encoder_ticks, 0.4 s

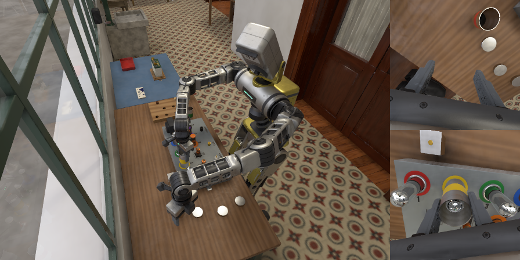R joints 87 3 -93 70 -92 86 51, 477 42 130, 0 0 -100, 28 -96 0, 45. L joints 104 33 -121 42 -65 84 -59, 592 363 193, 0 0 -100, -90 -44 0, 68. Torso joints 438. Base. Camera 697 768 1020, -27 -68 -69, -92 38 -2
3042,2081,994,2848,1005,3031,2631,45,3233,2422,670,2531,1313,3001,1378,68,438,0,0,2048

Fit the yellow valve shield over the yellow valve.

3043,2079,996,2841,1010,3037,2624,68,3232,2422,670,2531,1313,2999,1378,68,438,0,0,2048
